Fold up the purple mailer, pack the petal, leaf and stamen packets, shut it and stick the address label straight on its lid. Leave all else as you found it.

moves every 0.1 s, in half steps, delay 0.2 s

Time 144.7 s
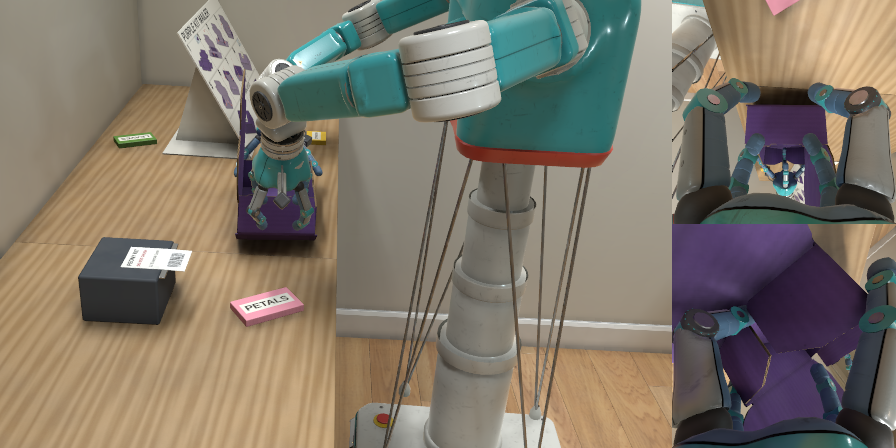C526 R478644598504564423502423436074t500461622i584500618m500548623r428500623e524590690 L488624515498594534435524428060t500536623i536500623m500463623r464500623e534549446

L490568533558500506500
L487576541561500506500
L489566547547498504500
L494544551525498503500
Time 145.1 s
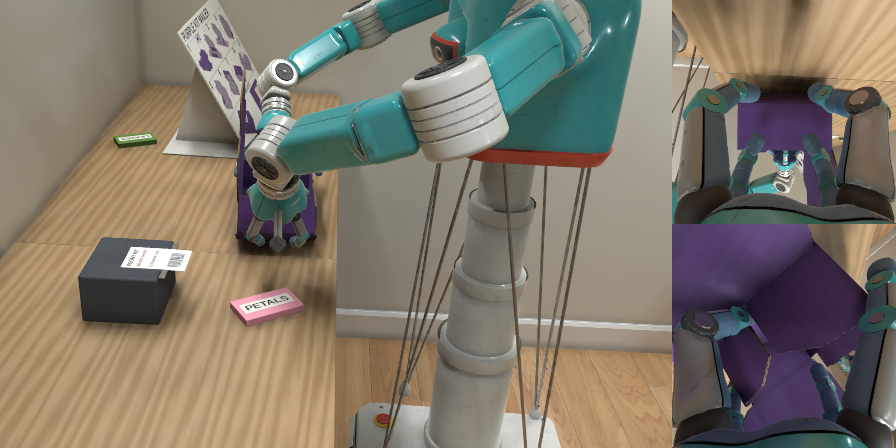C526 R478644598504564423503423436073t500461622i584500618m500548623r428500623e524590690 L485637523496574567433548443060t500536623i536500623m500463623r464500623e537565445

L498520552511500504500
L500506551504500502500
L499492544
L499482541
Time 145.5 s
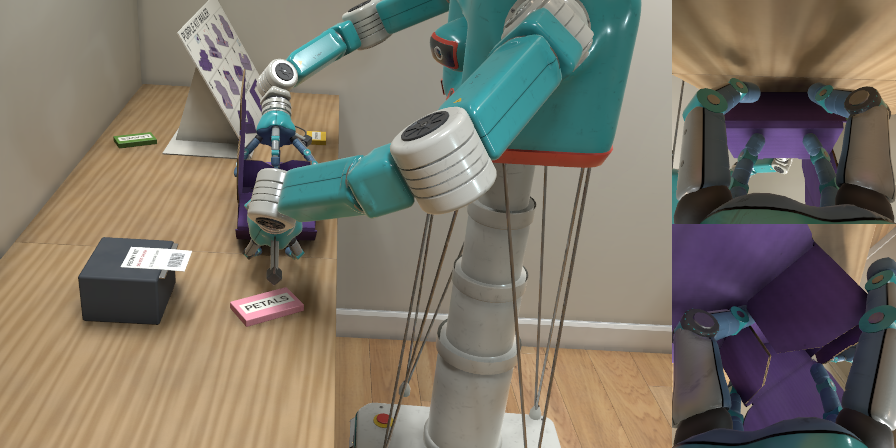C526 R478644598504564423503423436074t500461622i584500618m500548623r428500623e524590690 L484642533494564576433554449059t500536623i536500623m500463623r464500623e535575449

L497476541490502500500
L498474542479502499500
L497478545469500496500
L497486545462500497500
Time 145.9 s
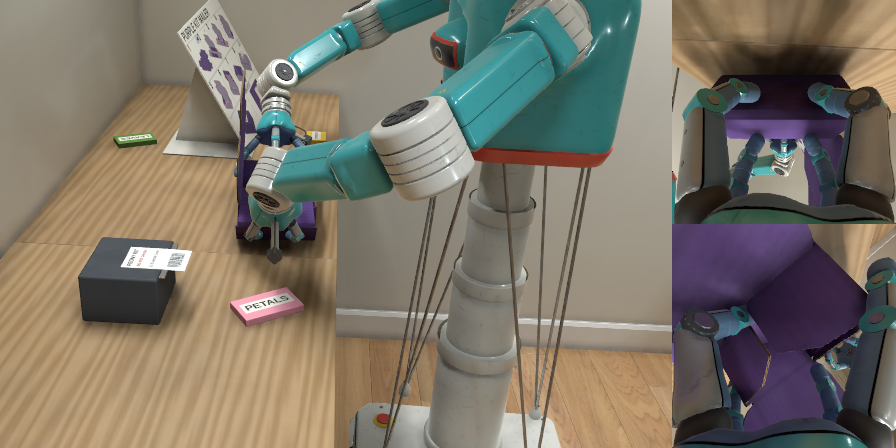C526 R478644598504564423502423436074t500461622i584500618m500548623r428500623e524590690 L484639542495570571433550446060t500537623i536500623m500463623r463500623e527570453

L497494538460500498500
L498500530462498497500
L498504520465498497500
L499506511465500497500m500501500
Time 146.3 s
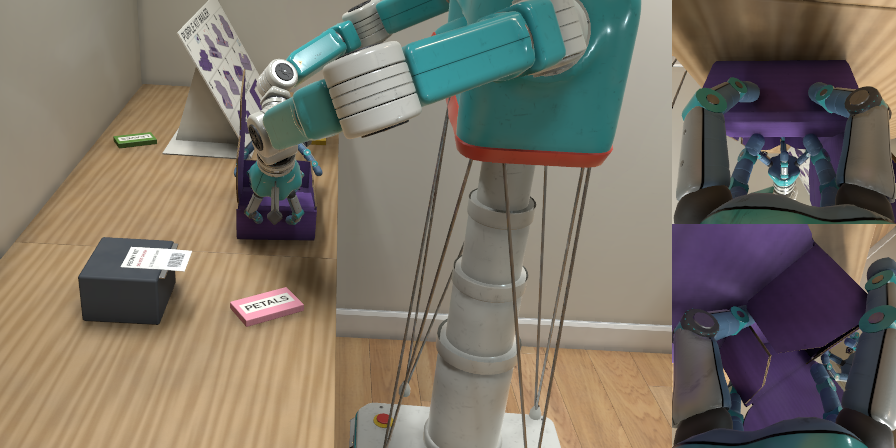C526 R478644598504564423502423436074t500461622i584500618m500548623r428500623e524590690 L483638549497587549434535434060t500537623i537500623m500463623r463500623e513559465

L501508507465500497500e463482557
L501508507465500497500e464482561
L499508506465500497500
L499506506468500498500t500499500
